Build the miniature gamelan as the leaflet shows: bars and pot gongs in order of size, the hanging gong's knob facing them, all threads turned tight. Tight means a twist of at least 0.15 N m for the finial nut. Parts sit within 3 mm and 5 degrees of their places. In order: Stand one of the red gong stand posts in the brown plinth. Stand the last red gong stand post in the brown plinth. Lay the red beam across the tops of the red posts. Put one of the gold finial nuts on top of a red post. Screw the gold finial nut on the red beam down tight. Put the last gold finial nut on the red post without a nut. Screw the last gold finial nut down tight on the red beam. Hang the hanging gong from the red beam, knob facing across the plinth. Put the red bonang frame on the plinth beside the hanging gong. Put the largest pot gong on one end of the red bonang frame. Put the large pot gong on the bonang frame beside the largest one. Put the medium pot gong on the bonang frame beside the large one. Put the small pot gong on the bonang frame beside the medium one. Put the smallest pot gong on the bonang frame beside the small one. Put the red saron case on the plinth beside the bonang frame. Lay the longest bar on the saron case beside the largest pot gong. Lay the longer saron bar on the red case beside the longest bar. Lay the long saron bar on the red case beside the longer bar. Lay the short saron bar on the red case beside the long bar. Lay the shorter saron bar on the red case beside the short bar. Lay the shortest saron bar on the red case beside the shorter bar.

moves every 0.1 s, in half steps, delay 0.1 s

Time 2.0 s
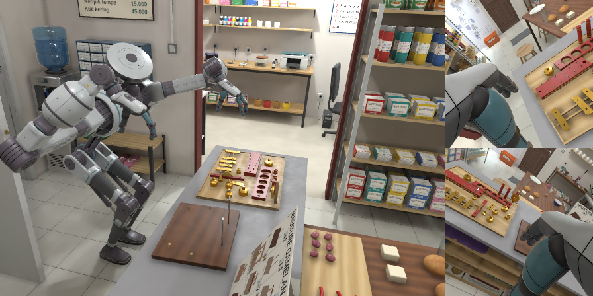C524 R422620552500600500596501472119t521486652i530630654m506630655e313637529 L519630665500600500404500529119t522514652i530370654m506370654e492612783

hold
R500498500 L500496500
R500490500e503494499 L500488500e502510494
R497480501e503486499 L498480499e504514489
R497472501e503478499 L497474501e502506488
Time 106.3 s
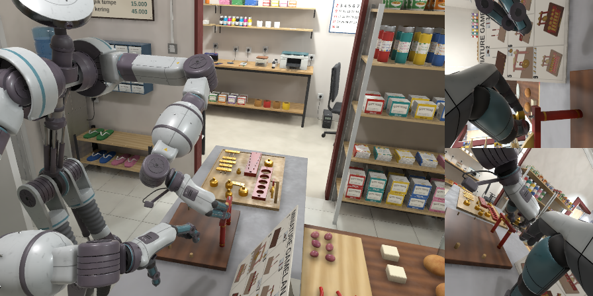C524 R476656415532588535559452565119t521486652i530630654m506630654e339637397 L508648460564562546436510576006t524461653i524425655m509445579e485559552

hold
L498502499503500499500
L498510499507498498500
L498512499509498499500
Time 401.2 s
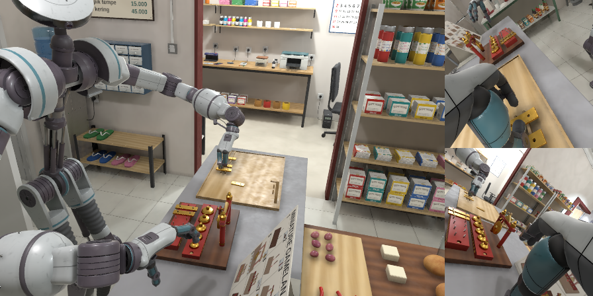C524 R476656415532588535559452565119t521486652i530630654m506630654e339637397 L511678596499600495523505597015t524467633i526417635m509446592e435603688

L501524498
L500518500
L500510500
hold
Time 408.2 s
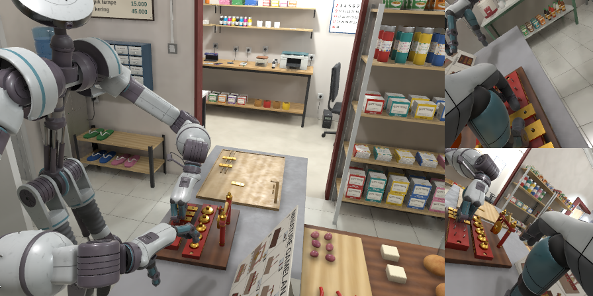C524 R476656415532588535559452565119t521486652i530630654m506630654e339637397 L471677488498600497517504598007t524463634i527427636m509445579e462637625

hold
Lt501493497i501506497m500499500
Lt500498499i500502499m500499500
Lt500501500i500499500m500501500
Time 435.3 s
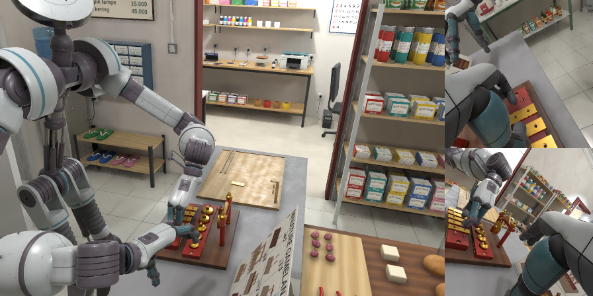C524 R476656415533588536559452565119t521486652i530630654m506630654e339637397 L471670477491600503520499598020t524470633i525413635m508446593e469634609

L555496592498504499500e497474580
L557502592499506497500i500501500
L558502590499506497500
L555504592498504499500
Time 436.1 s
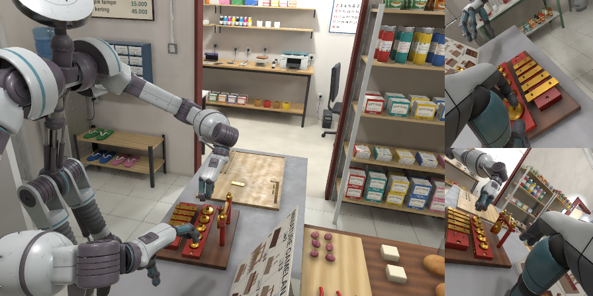C524 R476656415533588535559452565119t521486652i530630654m506630654e339638397 L496669516494600499527502596015t524467633i526417635m508446593e464625641

L555504592500504500500
L555504592499506497500e486474548
L555504592499506497500
L555504592499504497500
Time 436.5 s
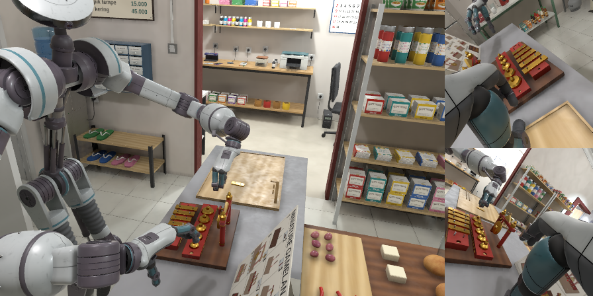C524 R476656415533588535559452565119t521486652i530630654m506630654e339638397 L510670539496600497531504595015t524467633i526417635m508446593e459619655

L555508592499504497500
L555512592499506497500
L552520584
L545530573500504500500e495492513
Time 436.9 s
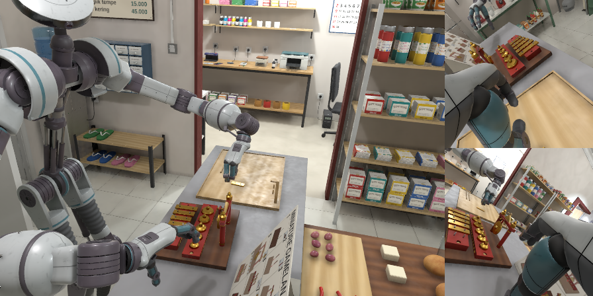C524 R476656415532588535559452565119t521486652i530630654m506630654e339638397 L520672556498600496534505594015t524467633i526417635m508446593e457617660

L533536553501504498500
L518538531501502498500
L506530513
L501516503
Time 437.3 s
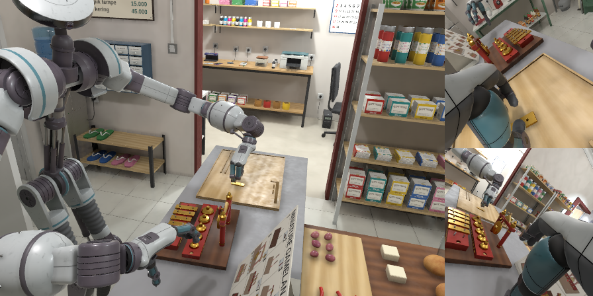C524 R476656415532588535559452565119t521486652i530630654m506630654e339638397 L526679566498600495536505593015t524467633i526417635m508446593e456617661

hold
hold
hold
L500510500
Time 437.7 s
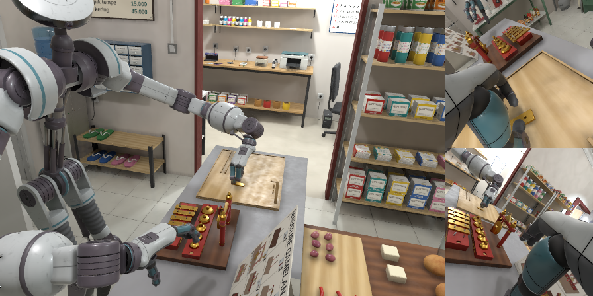C524 R476656415532588535559452565119t521486652i530630654m506630654e339638397 L526680566498600496536505593015t524467633i526417635m508446593e455617661

L501522498500498500500
L501526498
L501520498
L500510500
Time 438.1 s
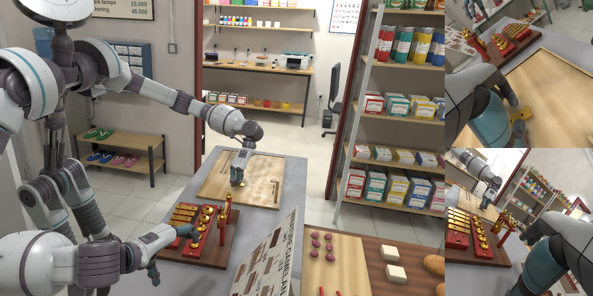C524 R476656415532588535559452565119t521486652i530630654m506630654e339638397 L526685566498600496535505594015t524467633i526417635m508446593e455619660

hold
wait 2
Lt500499500i500502500
Lt500496500i501505500
hold
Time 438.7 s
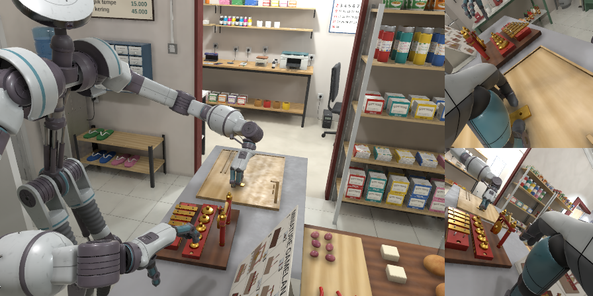C524 R476656415532588535559452565119t521486652i530630654m506630654e339638397 L526685566498600496535505594015t524467633i526417635m508446593e455619660

Lt500496500i501505500
Lt500502500i500505500
Lt500503500i500505500
Li500505500
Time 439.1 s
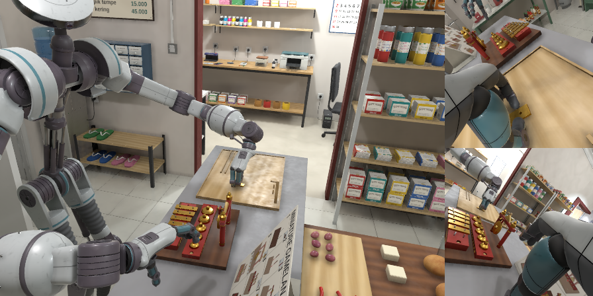C524 R476656415532588535559452565119t521486652i530630654m506630654e339638397 L526685566498600496535505594009t524464633i527424635m508446593e455619660

Lt500500499i500501500
Lt500497499i500502499m500500499
Lt500496499i500501498m500500496
Lt500496499i500503498
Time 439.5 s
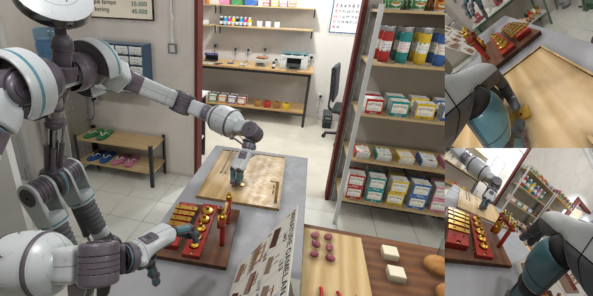C524 R476656415532588535559452565119t521486652i530630654m506630654e339638397 L526685566498600496535505594008t524464633i527427635m508446592e455619660

L500494500t500496499m500500496
L500488500t500496499i501504499m500500496
L500478500t500495499i501505499m500500496
L500474500t501494498i501506498m500500496
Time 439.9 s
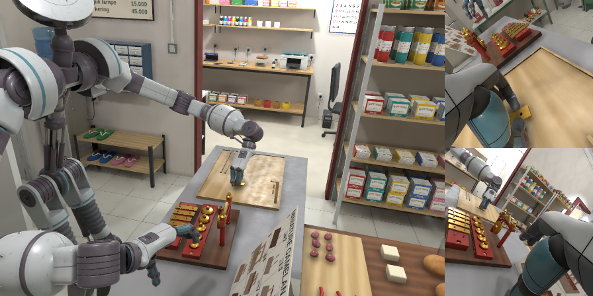C524 R476656415532588535559452565119t521486652i530630654m506630654e339638397 L526684566498600496535505594007t524463633i527427635m508446587e455619661

L500472500t501493497i501507497
L500474500t501492497m500499497
L500484500
Lt501491496i502509496m500499497
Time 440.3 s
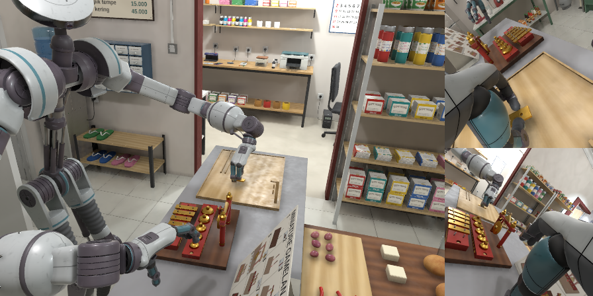C524 R476656415532588535559452565119t521486652i530630654m506630654e339638397 L526679566498600496535505594007t524463634i527427636m508445583e455617661

hold
hold
L497482490t501490496i501508496m500500498
L489464479
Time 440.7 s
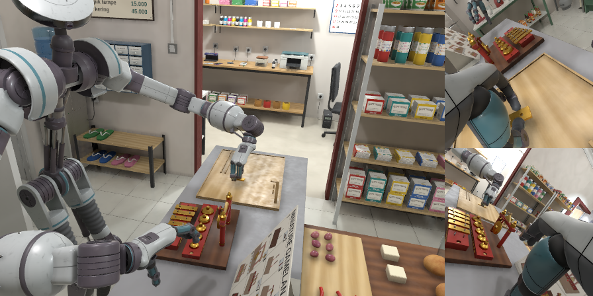C524 R476656415532588535559452565119t521486652i530630654m506630654e339638397 L526678566498600496535505594007t524463634i528427636m508444580e455617661

L476458457500498500500e506486500
L461466434500496500500
L450474417502494501500
L446484407501494503500
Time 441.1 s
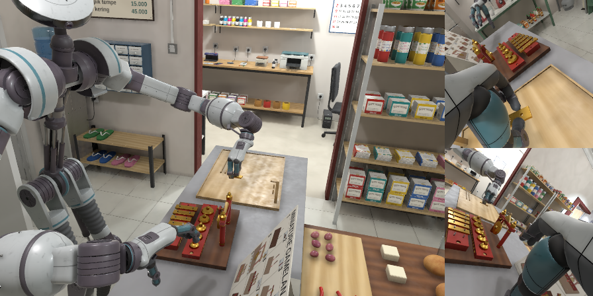C524 R476656415532588535559452565119t521486652i530630654m506630654e339637397 L520670555498600496533504594007t524463634i527427636m508444579e457616660

L445488402499496502500
L445490402499496502500e518514464
L445492404499494502500
L445492404499494502500
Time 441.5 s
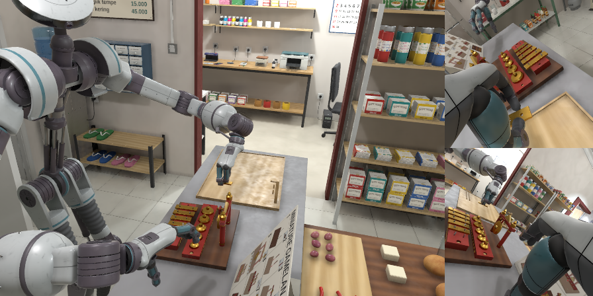C524 R476656415532588535559452565119t521486652i530630654m506630654e339637397 L509668536497600497530504595007t524463634i527427636m508444579e460619654

L443494403499494502500
L443494401499494502500
L443494401499496502500
L445494402499496502500e520516435
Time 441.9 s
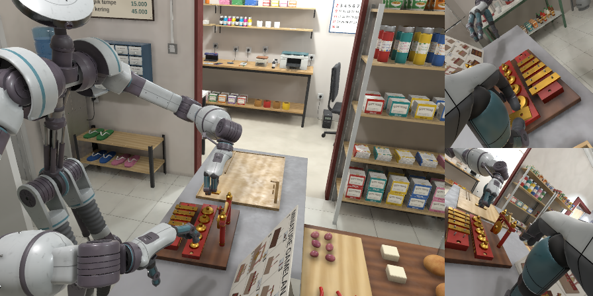C524 R476656415532588535559452565119t521486652i530630654m506630654e339637397 L497666515496600497525504597007t524463634i527427636m508444579e464623643

L445492402500494500500
L443492403500494500500
L443496403499496502500
L445496404499496502500
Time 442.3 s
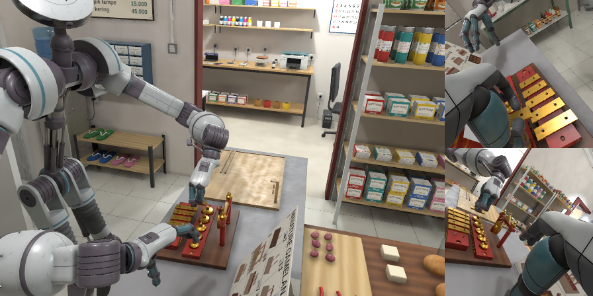C524 R476656415532588535559452565119t521486652i530630654m506630654e339637397 L485665494495600498521503598007t524463634i527427636m508444579e468627627

L449498410499494502500
L452504418500494500500
L457510428500496500500
L463516439500498500500
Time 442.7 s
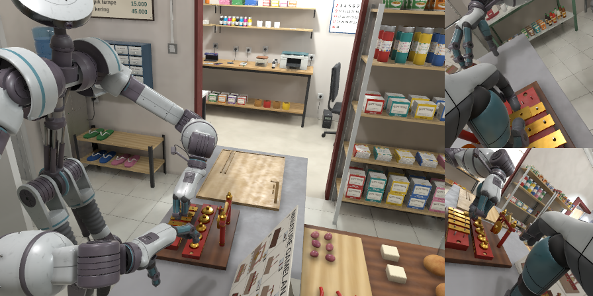C524 R476656415532588535559452565119t521486652i530630654m506630654e339637397 L473665474493600499518503598007t524463634i527427636m508444579e470632610

L473522453500498500500
L482526468
L489528483498498499500
L496524494
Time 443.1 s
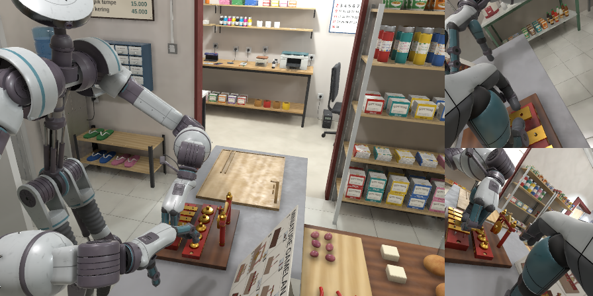C524 R476656415532588535559452565119t521486652i530630654m506630654e339637397 L467670463493600499516502599007t524463634i527427636m508444579e468636600

hold
L499504502
hold
L500500500
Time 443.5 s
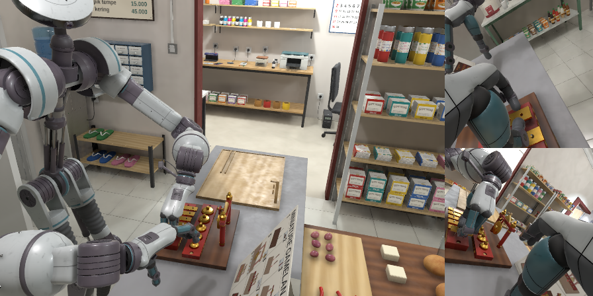C524 R476656415532588535559452565119t521486652i530630654m506630654e339637397 L466673463493600499515503599007t524463634i527427636m508444579e467637600

hold
L500502500499498502500
L500508500501494503500
L500510500
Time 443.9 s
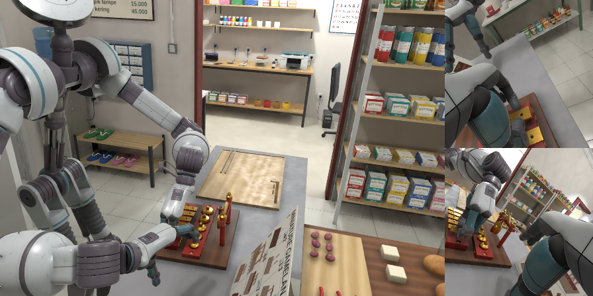C524 R476656415532588535559452565119t521486652i530630654m506630654e339637397 L466674463492600499513502599007t524463634i527427636m508444579e466638600

L500506500e504496501
L500506500
L500508500
L500512500
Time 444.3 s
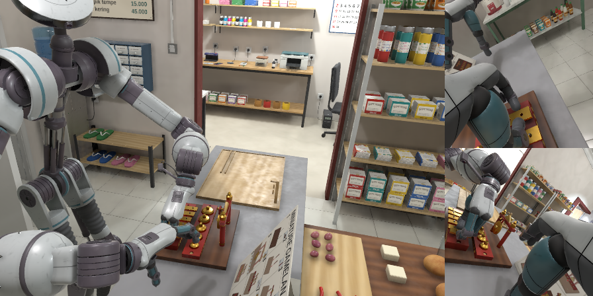C524 R476656415532588535559452565119t521486652i530630654m506630654e339637397 L466675463492600499513502599007t524463634i527427636m508444579e467637600

L500510500
L500508500t503490496
hold
hold
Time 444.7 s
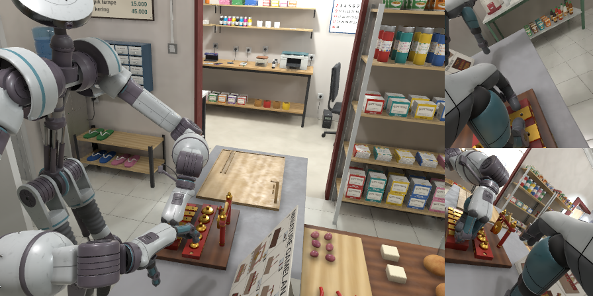C524 R476656415532588535559452565119t521486652i530630654m506630654e339637397 L466677463492600499513502599007t525463634i527427636m508444579e466638600

Lt501492497i500506497
Lt500497499i500502499
L500502500t499500500i501500500
Lt500501500i501499500
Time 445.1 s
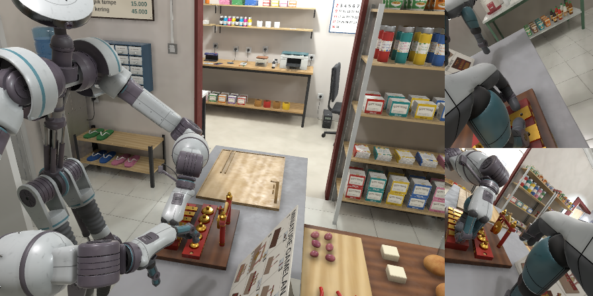C524 R476656415532588535559452565119t521486652i530630654m506630654e339637397 L466677463492600499513502599007t524463634i527427636m508444579e466638600

L500502500t500502500
Li499498500
Lt500505501i499496500
Lt500509502i499492500m500501504
Lt500509502i499492500m500500507
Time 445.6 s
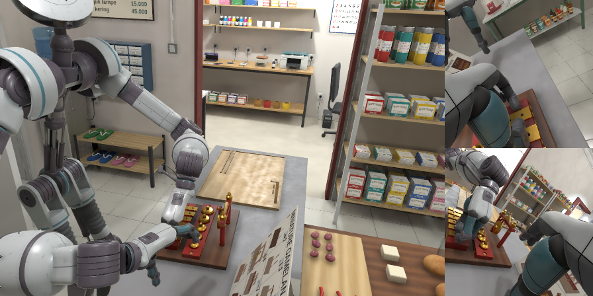C524 R476656415532588535559452565119t521486652i530630654m506630654e339637397 L466677463492600499513502599011t525466633i527424636m508444579e466638600

Lt500507500i499494499m500500507
L501500503i499498499m500500508
L501482503m500500506
L503462508t500504500m500501505
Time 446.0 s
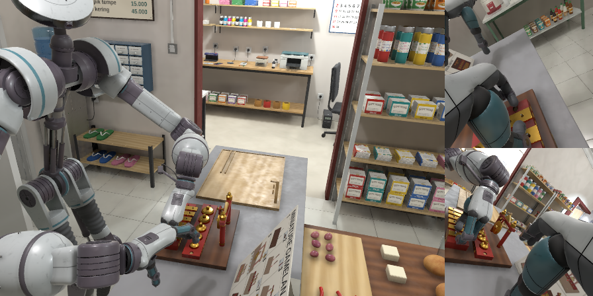C524 R476656415532588535559452565119t521486652i530630654m506630654e339637397 L466677463492600499513502599018t524469632i526417635m508445587e466638600

L509450531499496497500t499499501m500500503
L518450558501490498500t500496500
L528456583501486498500t500495500m500500501
L531462598500486500500t500496500
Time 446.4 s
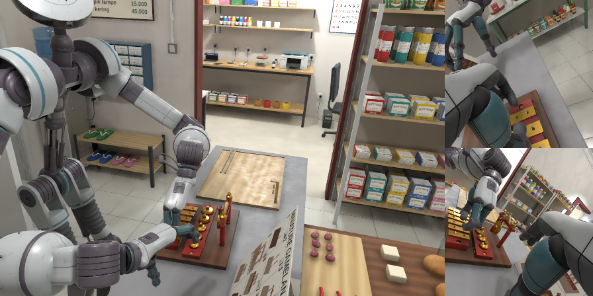C524 R476656415532588536559452565119t521486652i530630654m506630654e339637397 L469666472493600499508502600019t524470633i526417635m508445592e468633611

L531468604500486500500
L532470602501486498500
L534470603503486499500
L534470603503484499500
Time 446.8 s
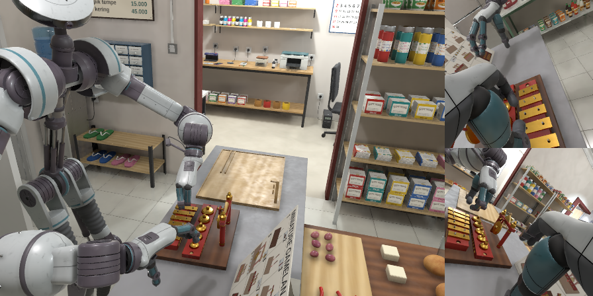C524 R476656415533588535559452565119t521486652i530630654m506630654e339638397 L476659494495600497497502600016t524467633i526417635m508446593e465628633

L534472603503484499500e478458597
L534472603503486499500
L534470603501486498500
L532474602503486499500
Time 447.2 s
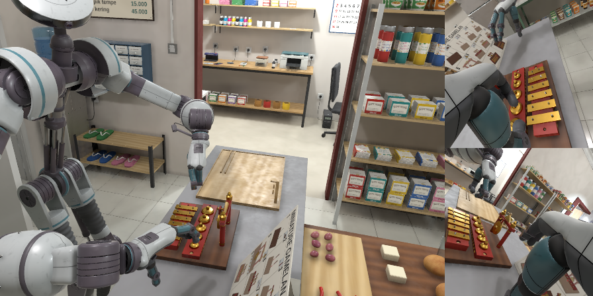C524 R476656415533588535559452565119t521486652i530630654m506630654e339637397 L484652516497600498486502599016t524467633i526417635m508446593e459619654

L534472603503484497500
L534474603503486499500
L531480598503486499500
L529484586501488498500
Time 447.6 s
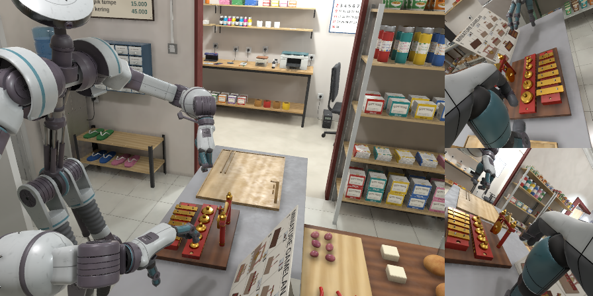C524 R476656415533588536559452565119t521486652i530630654m506630654e339637397 L490647536499600499476501597016t524467633i526417635m508446593e452612668

L522494566501490498500
L514506546502494501500
L509506523
L503502508
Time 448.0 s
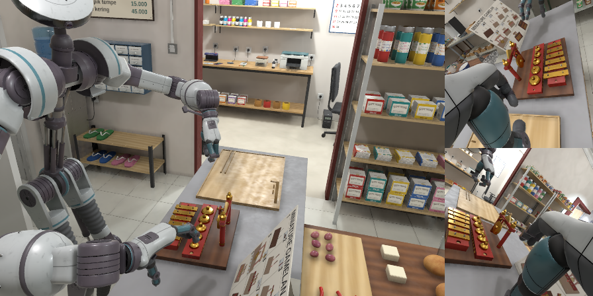C524 R476656415532588535559452565119t521486652i530630654m506630654e339637397 L495646551500600499469501595016t524467633i526417635m508446593e444604680

hold
hold
hold
hold
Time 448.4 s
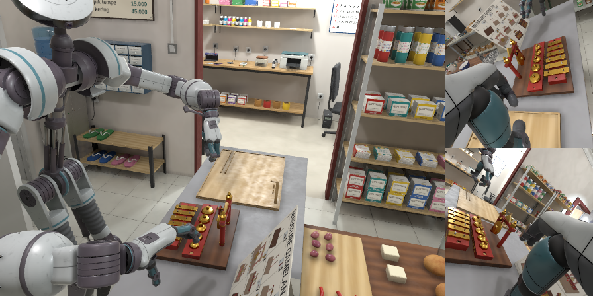C524 R476656415532588535559452565119t521486652i530630654m506630654e339637397 L496646552500600499469500595016t524467633i526417635m508446593e444604680

hold
hold
hold
hold
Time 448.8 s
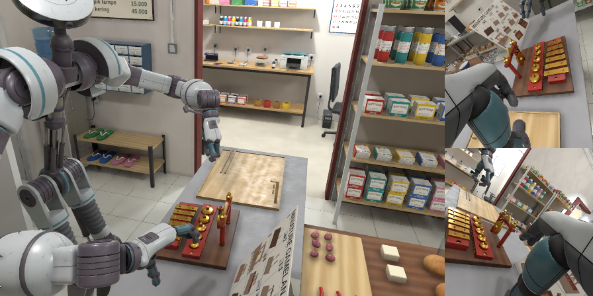C524 R476656415532588535559452565119t521486652i530630654m506630654e339637397 L496646552500600499469500595016t524467633i526417635m508446593e444604680

hold
hold
hold
hold
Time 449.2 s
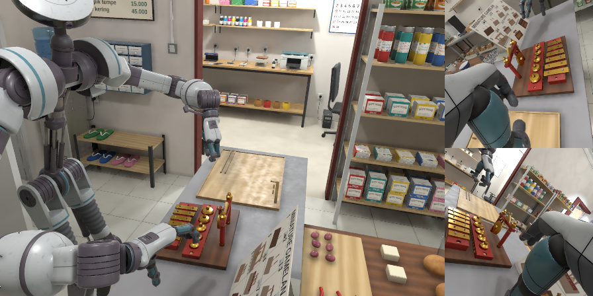C524 R476656415532588535559452565119t521486652i530630654m506630654e339637397 L496646552500600499469500595016t524467633i526417635m508446593e444604680

done
